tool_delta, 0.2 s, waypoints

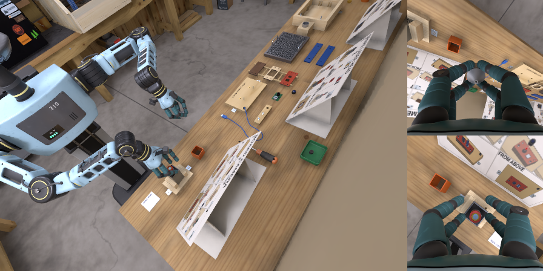R -261 714 343, 44 90 0, 0 0 -100, 35, tips 19 -26 131, 19 25 131, -19 26 131, -19 -26 131. L -220 668 571, 38 91 -14, 18 7 98, 3, tips 19 11 130, 19 -9 130, -19 -7 130, -19 9 130. Base. Camera 861, -15 82 55, 98 18 0

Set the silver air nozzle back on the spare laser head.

R507506477499500502501t500500499i500500499m500500500r500499500 L500487498499503501497t498492496i505514493m505512494r505486494 B500500500
